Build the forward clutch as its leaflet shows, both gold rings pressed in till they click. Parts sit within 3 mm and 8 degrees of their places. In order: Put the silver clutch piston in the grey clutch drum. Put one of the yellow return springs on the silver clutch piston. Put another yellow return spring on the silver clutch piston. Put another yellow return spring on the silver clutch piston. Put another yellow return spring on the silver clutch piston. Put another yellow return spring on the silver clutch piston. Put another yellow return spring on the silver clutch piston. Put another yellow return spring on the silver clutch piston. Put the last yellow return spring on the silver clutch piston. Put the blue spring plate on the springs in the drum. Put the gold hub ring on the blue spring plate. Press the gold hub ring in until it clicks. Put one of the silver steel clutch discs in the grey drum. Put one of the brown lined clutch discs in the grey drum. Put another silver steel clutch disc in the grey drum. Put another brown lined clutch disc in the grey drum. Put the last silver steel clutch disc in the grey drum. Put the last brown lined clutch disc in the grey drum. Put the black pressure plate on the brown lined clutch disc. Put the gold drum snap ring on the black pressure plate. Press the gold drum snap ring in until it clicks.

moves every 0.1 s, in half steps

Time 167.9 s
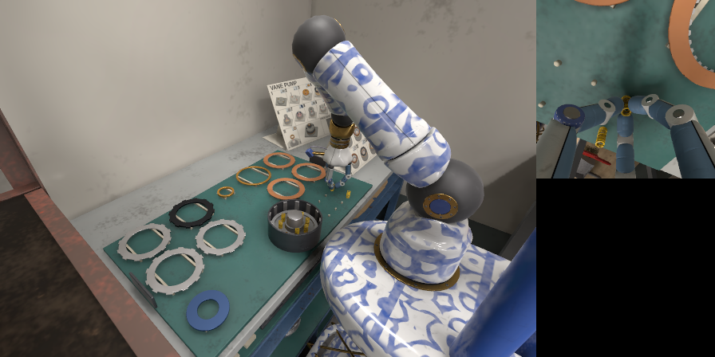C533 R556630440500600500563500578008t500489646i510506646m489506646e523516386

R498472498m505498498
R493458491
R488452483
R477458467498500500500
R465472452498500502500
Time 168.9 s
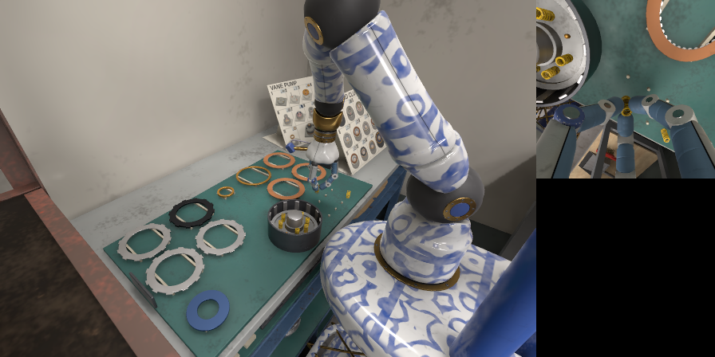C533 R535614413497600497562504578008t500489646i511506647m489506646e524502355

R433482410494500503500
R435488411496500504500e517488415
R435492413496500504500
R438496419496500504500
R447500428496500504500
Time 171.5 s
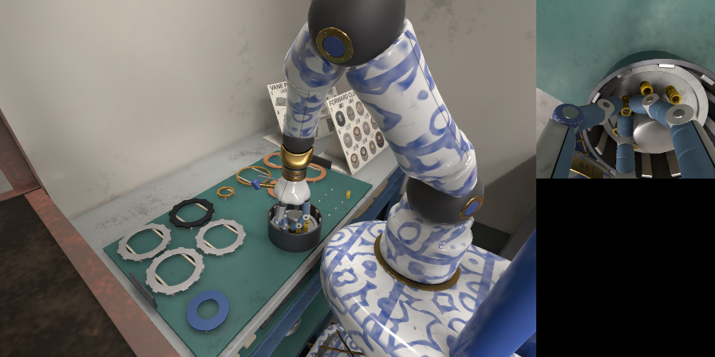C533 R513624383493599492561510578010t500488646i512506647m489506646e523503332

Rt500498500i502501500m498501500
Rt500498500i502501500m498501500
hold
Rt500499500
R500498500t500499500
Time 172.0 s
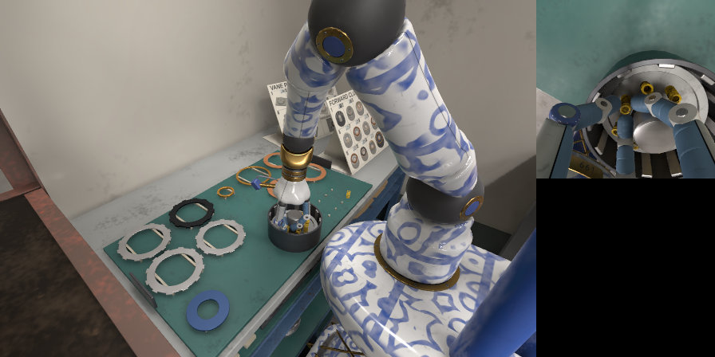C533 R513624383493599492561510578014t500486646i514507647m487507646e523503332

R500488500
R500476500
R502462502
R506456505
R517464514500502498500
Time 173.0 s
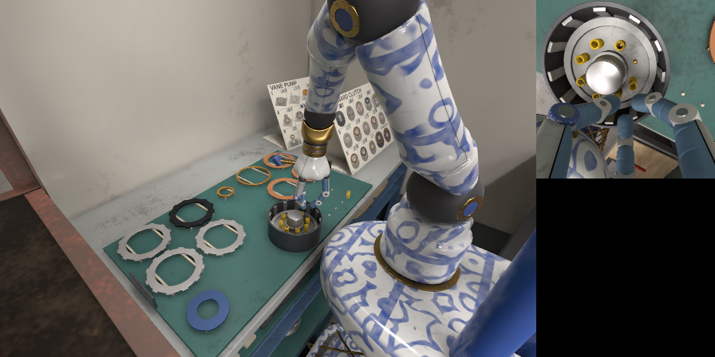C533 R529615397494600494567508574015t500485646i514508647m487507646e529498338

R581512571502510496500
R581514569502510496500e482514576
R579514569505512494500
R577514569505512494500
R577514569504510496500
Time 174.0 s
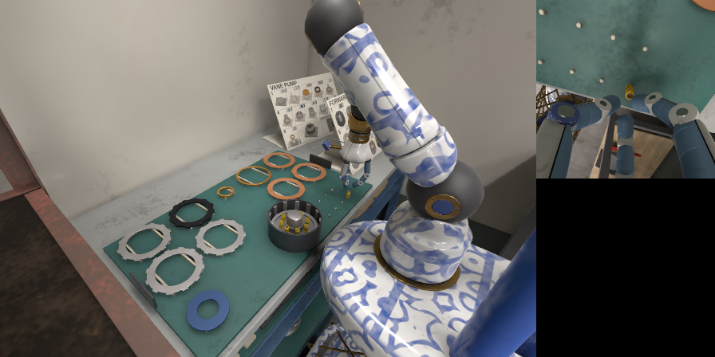C533 R567622430500600499579501561015t500485646i514508647m487507646e527508379

R513502509e503504510
R504500502e500500502
Re498498498
hold
hold
R500506500
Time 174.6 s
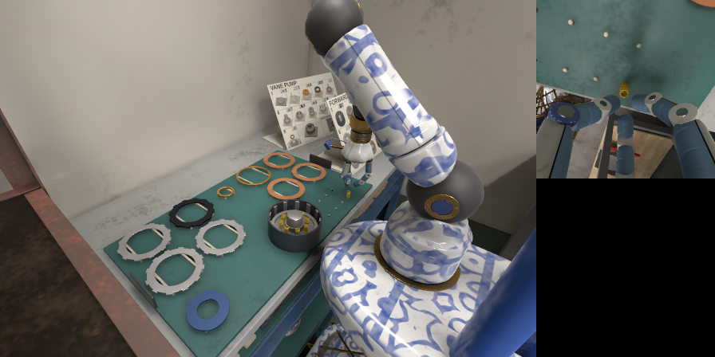C533 R567622431500600500580500560015t500485646i514508647m487507646e528509381

R498516500
R498530498
R496538498
R498532498
R500520498
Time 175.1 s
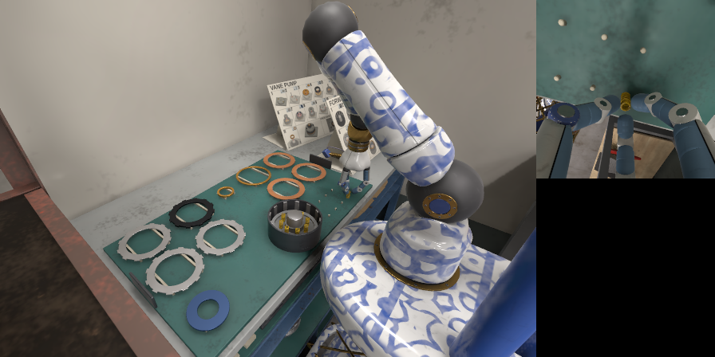C533 R567629431500600500580500560015t500485646i514508647m487507646e527512385

R500510500
hold
hold
hold
Rt500505500i494497499m504498500
hold
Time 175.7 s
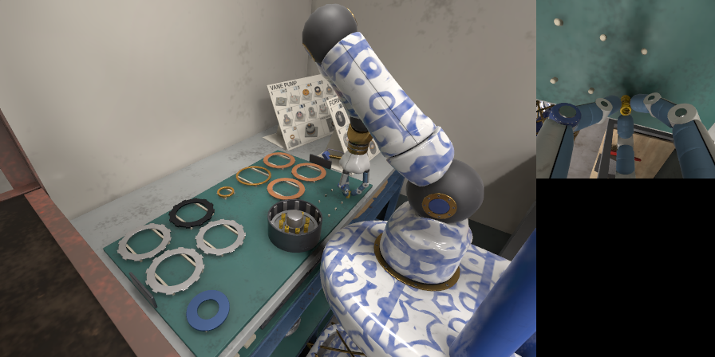C533 R567631431500600500580500561011t500487647i512506647m488507647e527512386

Rt500505500m504498500
Rt500501499i498499499m502499499
Rt500504497i494497496m506497496
hold
R500492500t500504498
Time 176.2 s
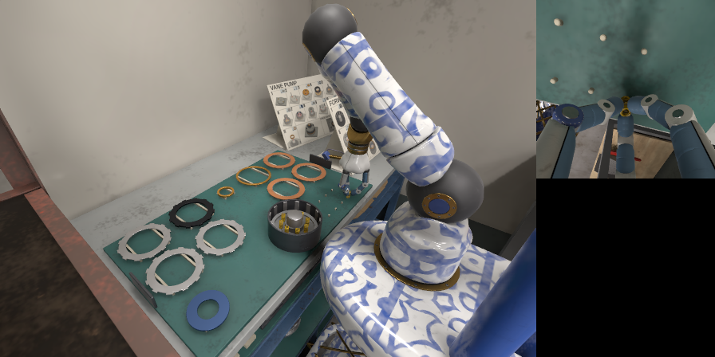C533 R567630431500600500580500560008t500489646i510506646m489506646e527512386

R500480500i495497498
R494466495
R487452491
R474452483
R459466473502500498500e485480436
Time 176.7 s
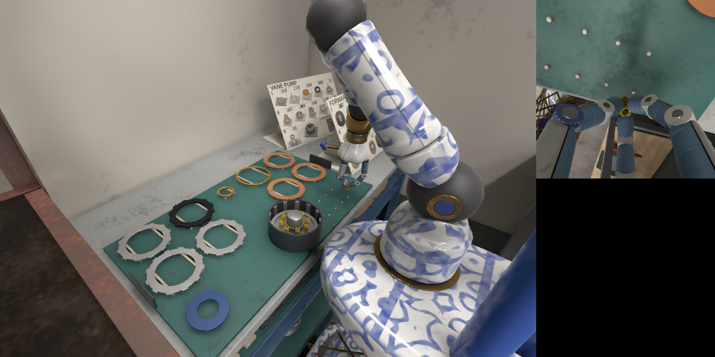C533 R563620428500600501580500560008t500489646i510505647m489506646e528506377

R442478462504500498500e480482425
R425480452504500500500e484480410
R415478445504500502500e487484400
R410478440506502503500
R408480440506502501500
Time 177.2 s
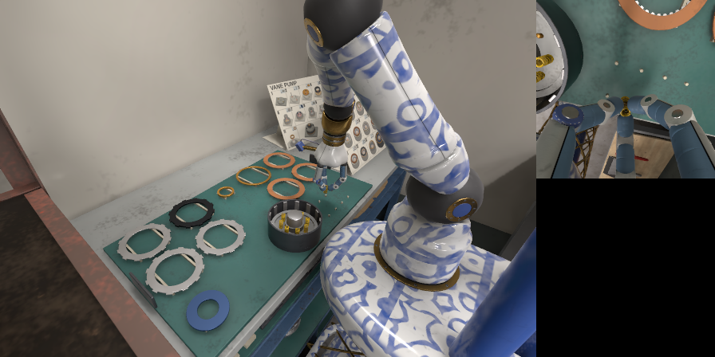C533 R541614414500600506580497560008t500489646i510505647m489506646e524502351

R406480440504500500500
R410484442504498502500e494510403
R421490447504500502500e495516417
R434498457
R453508469502500500500
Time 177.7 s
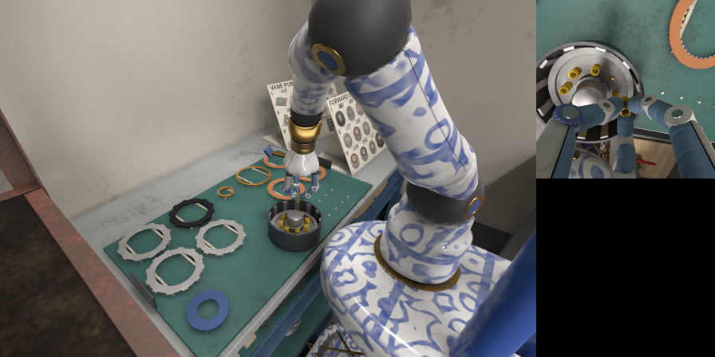C533 R520612400499600510580495559008t500489646i510505647m489506646e522505327

R472522483
R487536493
R496542498
R502536500i494498497m505497498
R502522500
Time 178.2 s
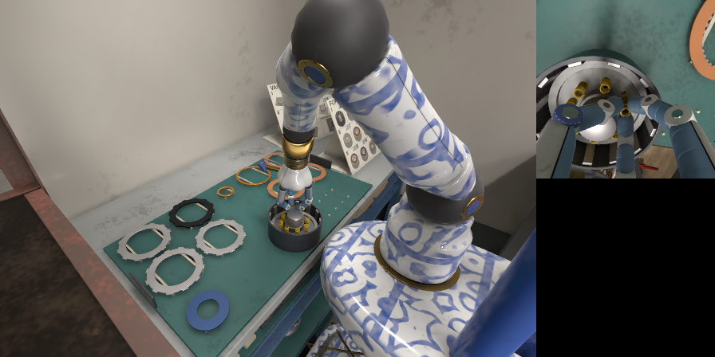C533 R517621399500599510580494559008t500489646i510506647m489506646e518508328

R500510500
R500502500
hold
hold
R500504500
R500510500
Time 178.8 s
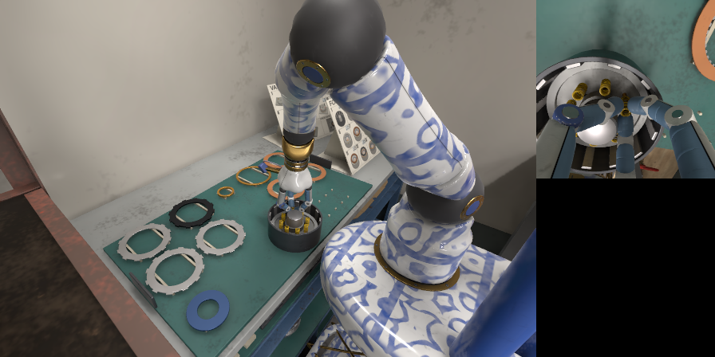C533 R517622399499599510580494559008t500489646i510506646m489506646e518508329

R500512502
R500510502
R500506500
hold
hold
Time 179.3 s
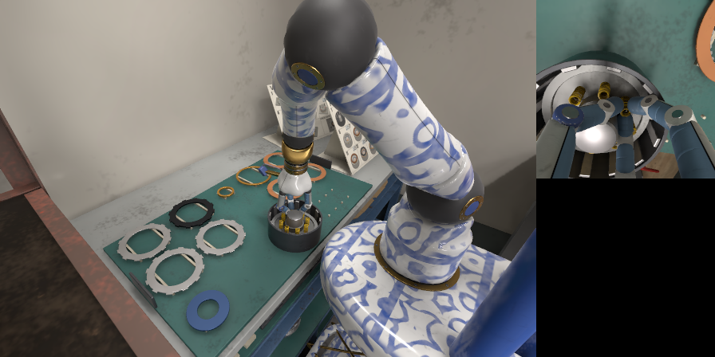C533 R517624399499599510580494559008t500489646i509506646m489506646e516509330

Rt500502499i497498498m504497498
Rt500501499i499499499m501499499
Rt500499500i501500500m499500500
Rt500499500i501501500m499501500
Rt500498500i502501500m499501500
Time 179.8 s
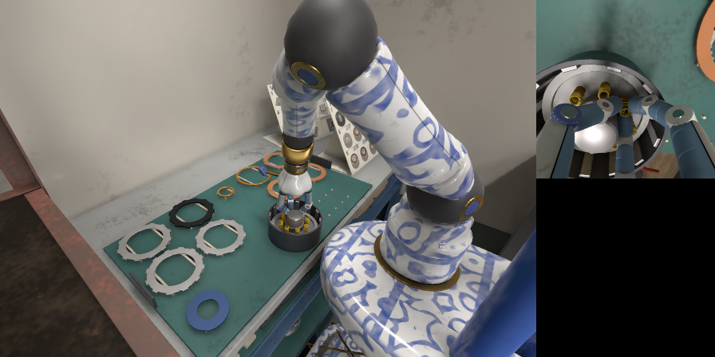C533 R517624399499599510580494559010t500487646i510506646m487506647e516509330

Rm499501500
R500498500
R500490500498500500500i503502501
R500480502494500501500
R500466502490498501500
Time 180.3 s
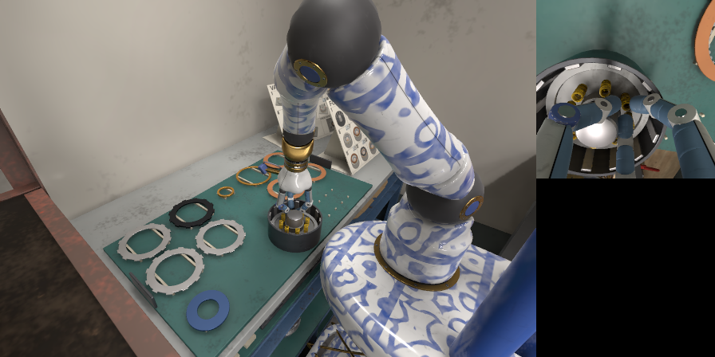C533 R517622399499600508580496559013t500486646i512507646m486507647e517508330

R500458502488498499500
R500462500488500497500t500499500
R500474502492500497500e500500500
R500488502496500500500e498502500
hold
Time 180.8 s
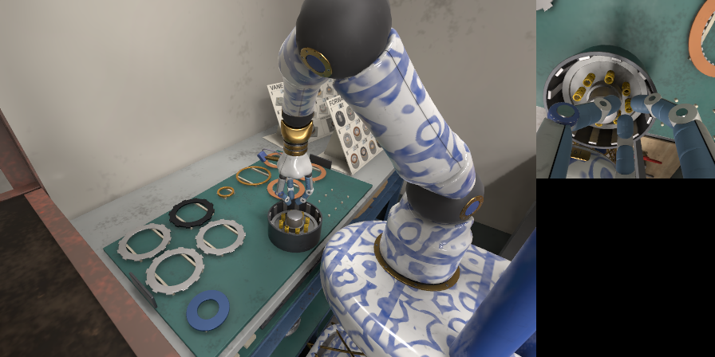C533 R517614399500600500580500560014t500485646i513508647m486507647e519506331

hold
R493500489t500497501i503502500m498502500
R484500476500498500500t500491501i508504500m493505500
R470500457500496500500t500486500i512507500m488507500
R454502439500494500500t500483500i515509500m485509500
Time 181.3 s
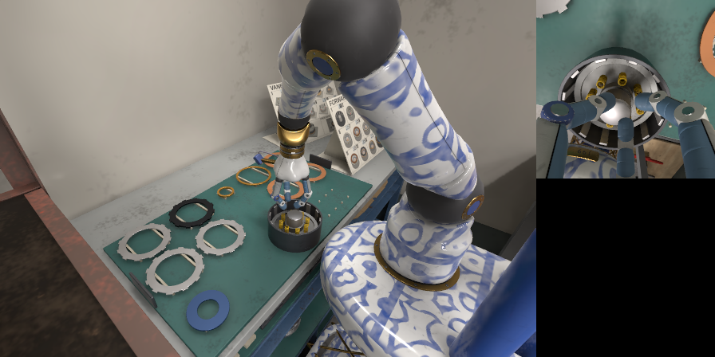C533 R514614394500600500579500561029t500477647i519511647m481511647e521506326

R444504424500494500500t500482500i516509500m484509500
R439508415498492500500t500482500i517509500m484509500e515516433
R437512413498492500500t500482500i517509500m484509500e513520435
R437514413500492502500t500483500i517510500m483510500e514520441
R439514415500492502500t500487500i513508500m487508500e516520447
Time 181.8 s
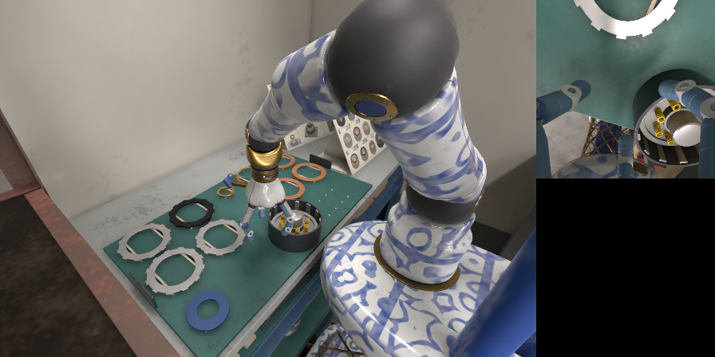C533 R497616372500600501574499567085t500449647i543525647m457525647e525511308

R439514415498492502500e513522455
R437516413498492502500
R437516413498492502500
R439516415498492500500
R441514417498492500500e502532466
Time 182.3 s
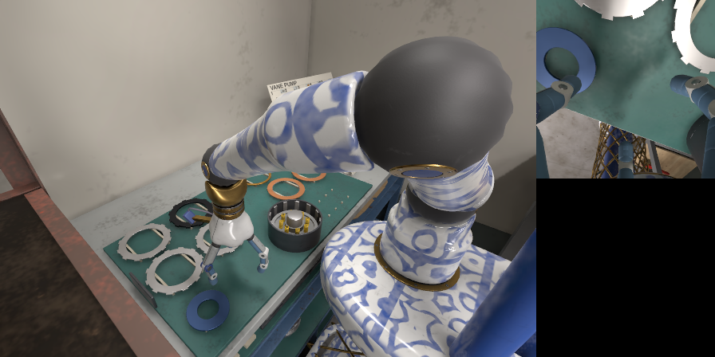C533 R480621348501600501569499572101t500441647i551529647m449530647e528518296

R444514422498492502500e501530468
R451512430498494502500
R463508452498496502500
R477504473
R491502487500498502500
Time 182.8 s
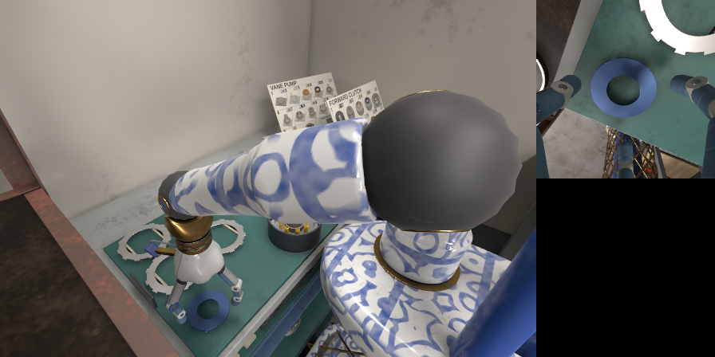C533 R468624332500600500566500575102t500441647i551529647m449530647e527524290

hold
hold
hold
hold
R500508502
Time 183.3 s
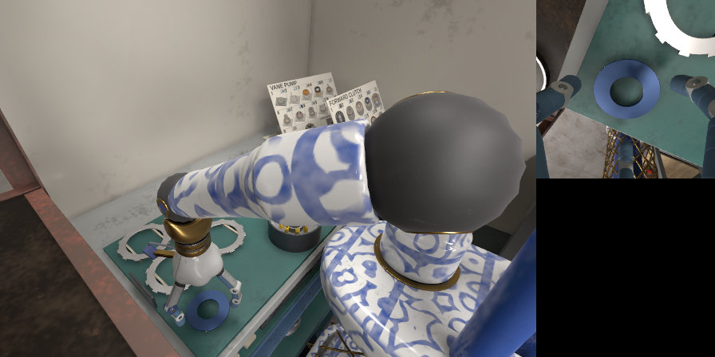C533 R468624332500600500565500576102t500441647i551529647m449530647e528524290

R500520502
R502536502
R504546502
R502538504e487524495
R500524502
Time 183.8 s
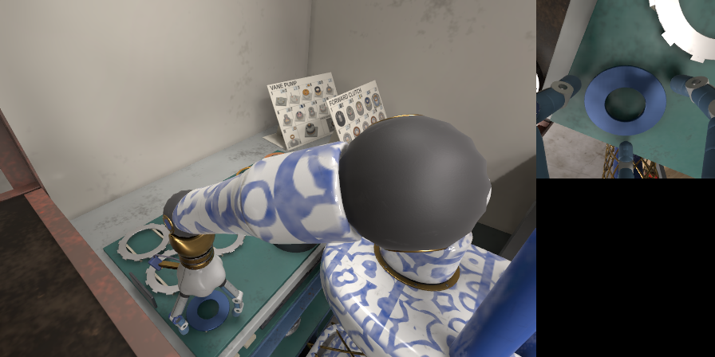C533 R468633332500600500565500576102t500441647i551529647m449530647e524529290

R500512500
hold
hold
Rt500507500i496498500m504497500
hold
hold
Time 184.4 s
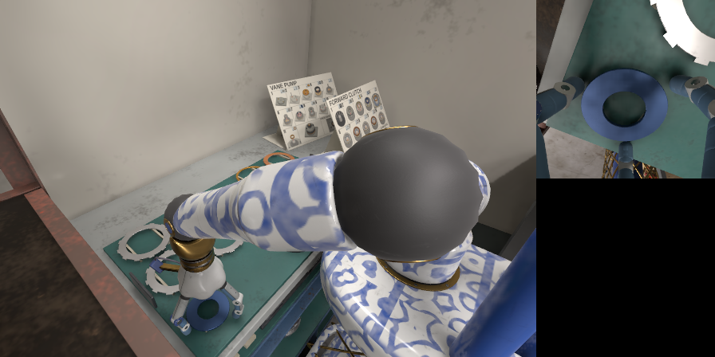C533 R468634332500600500565500576097t500446647i550529647m450529647e524530290

Rt500497500i496498500m504497500
Rt500495500i496498500m504497500
Ri496497500m505497500
Ri496497500
Ri496497500m505497500
Ri496497500m505497500
Ri496498500
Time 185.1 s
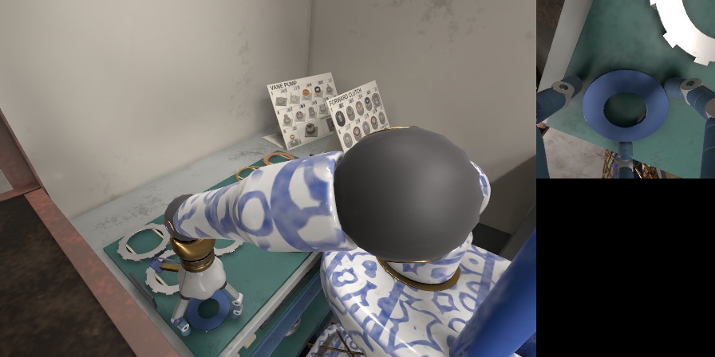C533 R468634332500600500565500576093t500443647i545526647m454526646e524530289

Ri495498500m505497500
Ri500501500
Ri501500500m505497501
Rt500504500i497498500m503498500
Rt500507500i492495500m508496500
Rt500510500i487493499m512493499
Rt500509500i487493499m512493499
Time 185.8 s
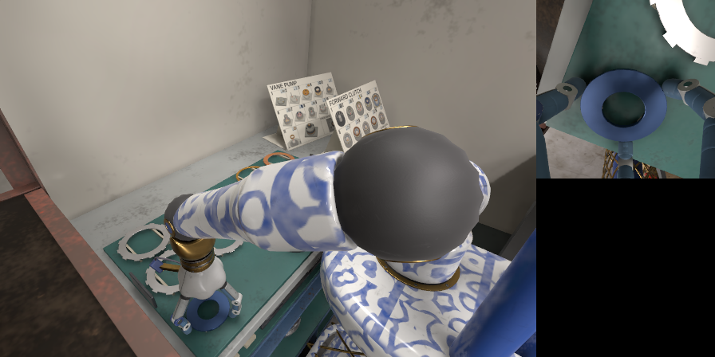C533 R468634332500600500565500576086t500447647i543524647m457525646e524530289

Rt500509499i487493498m513492498
R500494500t500509499
R500482500
R506470505
R513460513
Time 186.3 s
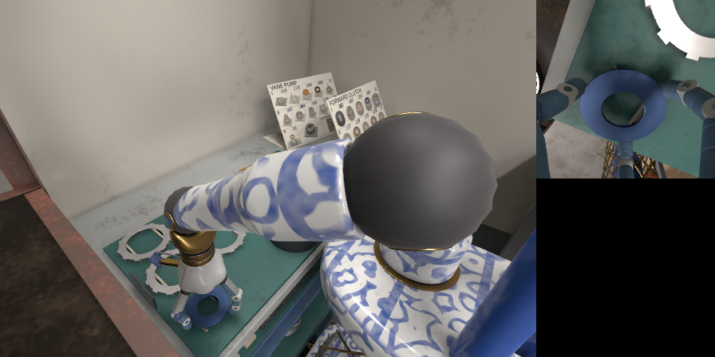C533 R469630333500600500565500576085t500447647i542524647m457525646e525527290

R521462526
R532472538
R545480553e506474517
R557480569e506472523
R564478577
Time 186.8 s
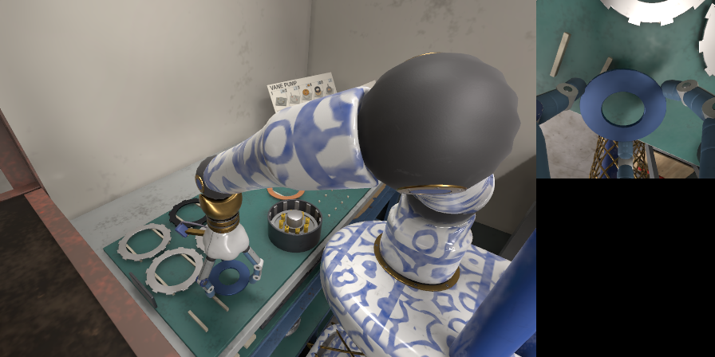C533 R481623347499600500565501576085t500447647i542524646m457525646e528519295

R568478582
R569478584
R570476582i489492498e500470540
R570476582
R569478584
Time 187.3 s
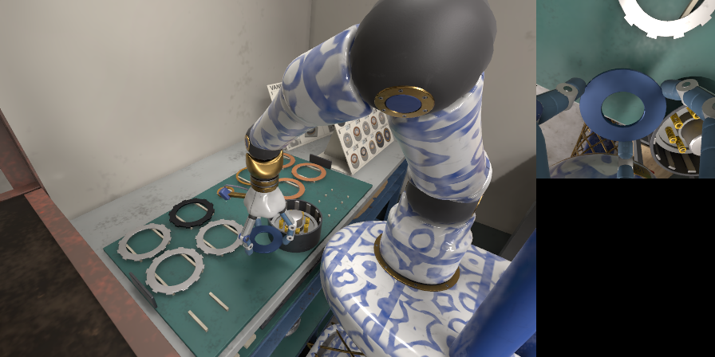C533 R500617369499600499565501576085t500447647i542524646m457525646e529509307

R569480584
R570484582
R562490575e486488553
R551496564502500498500e483496544
R535500546e486496535
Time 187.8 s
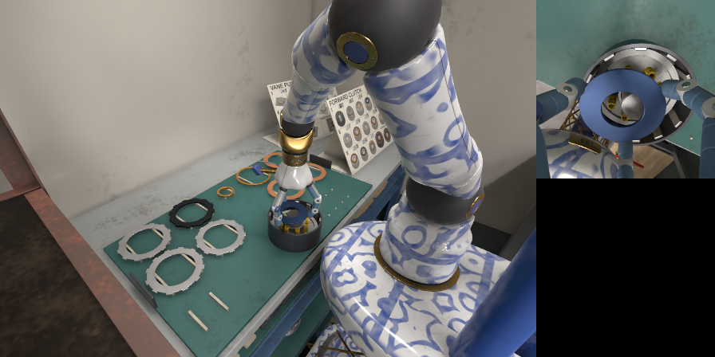C533 R516614388499600499565501576085t500447647i542523646m457525646e526503323

R521504526e491498523
R511506511
hold
hold
Rm511492499
hold
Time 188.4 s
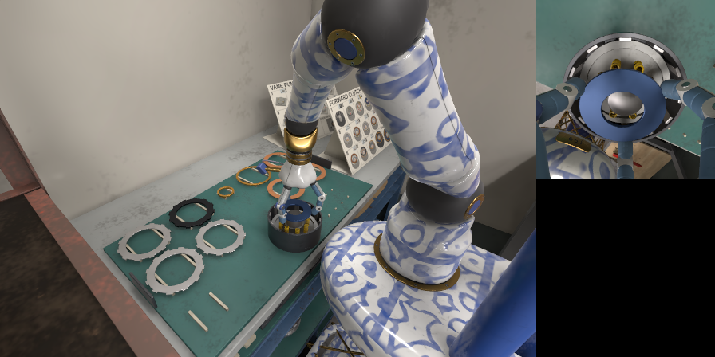C533 R518615390500600500565500576085t500447647i542523646m457524646e525503326

R500506502
R502516502
R504524502
R504524502
R500522500
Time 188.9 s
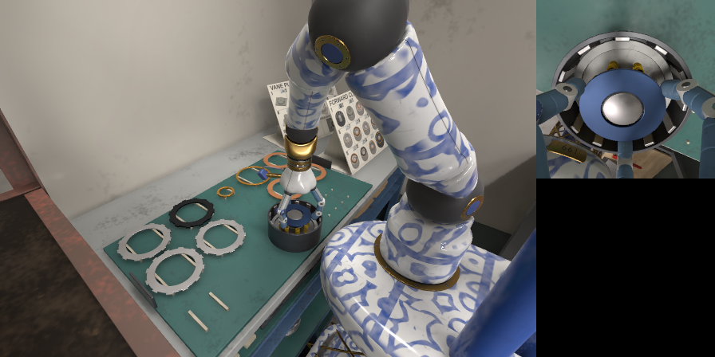C533 R519621391500600500565500576085t500446647i542523646m457524646e522504329

R500520500
R500514500
R500506500
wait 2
R500500500t500508499i492495499m509494499
Rt500503500i497498500m503498500
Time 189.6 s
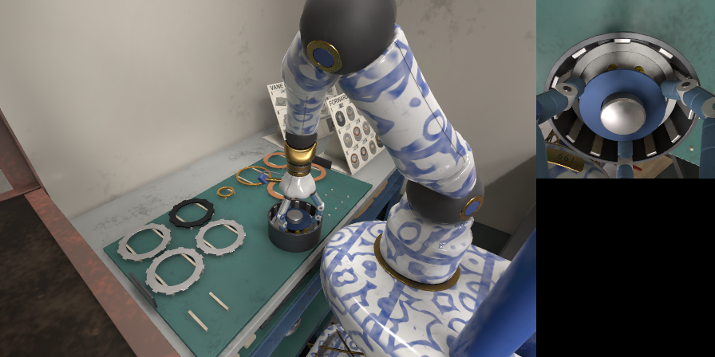C533 R519624391500600500565500576085t500446647i542524646m457524646e521505331

Rt500499500i501500500m499500500
Rt500499500i501501500m499501500
Rt500498500i501501500m499501500
Rt500498500i502501500m498501500
Rt500497500i502501500m498501500
Rt500499500i502501500m498501500
Rt500501500i504502500m497502500
Rt500502500i503502500
R500498500
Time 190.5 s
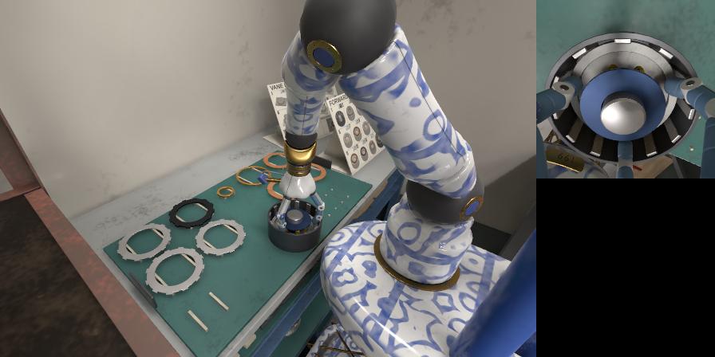C533 R519623391500600500565500576093t500444647i546526647m454526647e521505331

R500492500i503502500
R502482500
R502468500i501501500
R500460500
R498466500
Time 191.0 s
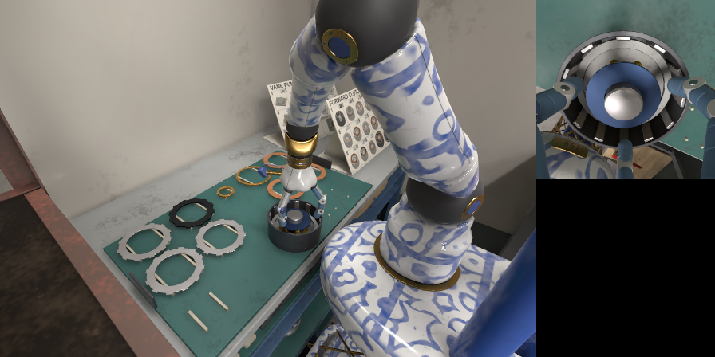C533 R519617391499600500565500576096t500444647i549528647m452528647e525502328

R500476500
R500488500
hold
hold
R491500509500498500500t500503500i497499500m503499500
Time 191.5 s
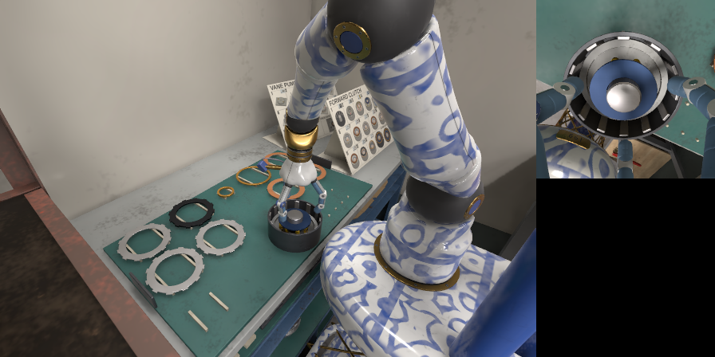C533 R519614391500600500565500576096t500444647i549528647m452528647e527502327

R480500518500496500500t500508500i493496500m507496500
R460502534500490500500t500512500i490494500m511494500
R444504548500484500500t500511500i490494500m510494500e456528533
R429506563500480500500t500502500i496498500m503498500
R422510568500478500500t500506499i492495499m508495499
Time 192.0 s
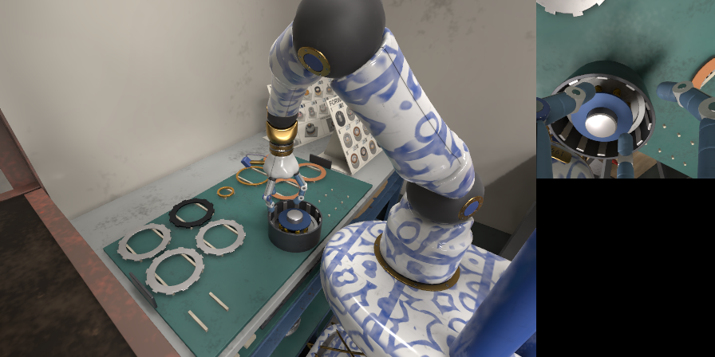C533 R506615401501600500556500583072t500456647i538522647m462522647e517508334

R420514570502478502500t500501500i499500500m501500500
R420516568502478502500t500504499i496498499m505498499e456548554
R420518568500478502500t500500501i501500500m499501500e458552556
R420518570500476502500e463552560
R420518570502476502500e469554563
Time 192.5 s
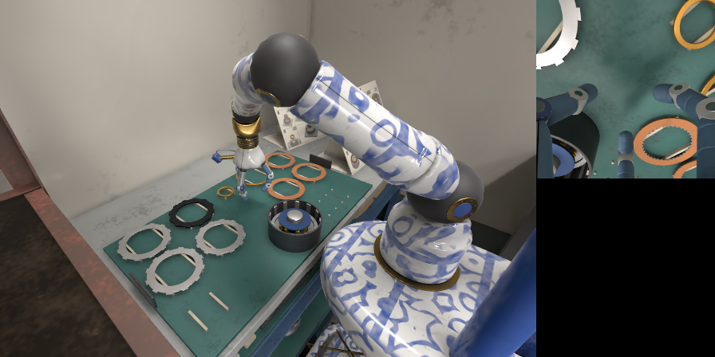C533 R485619421501600499537500593066t500459647i535520646m465520646e505522350

R420518568502478504500e475556564
R427516562502480504500
R436512555502482502500
R453508541502486502500
R471506525502492502500
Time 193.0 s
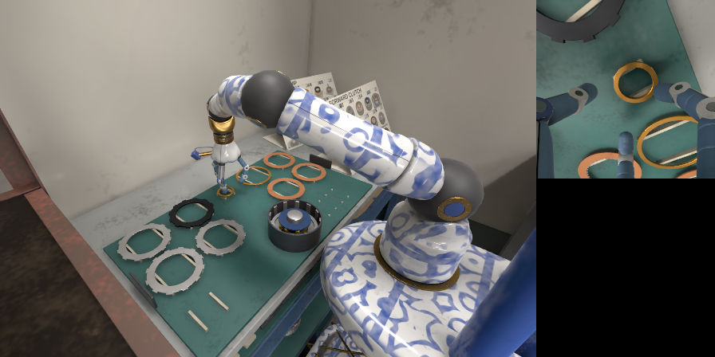C533 R467623436501600500521500598066t500459647i536520646m465521646e500536366

R487502511
R496500504500498502500
hold
hold
R498508500
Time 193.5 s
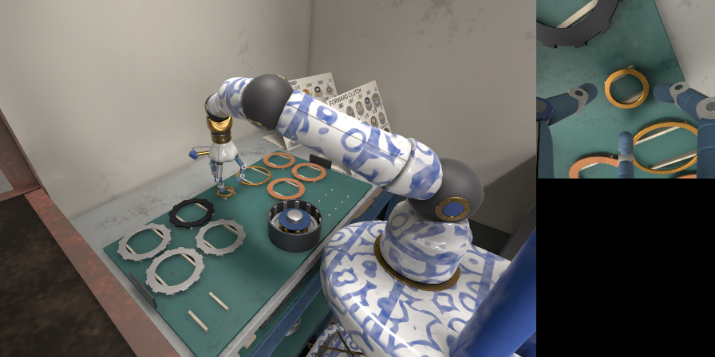C533 R465624438500600500519500598066t500459647i536520646m465521646e500537368

R496520502
R494532501
R496538500
R498534500
R500524500
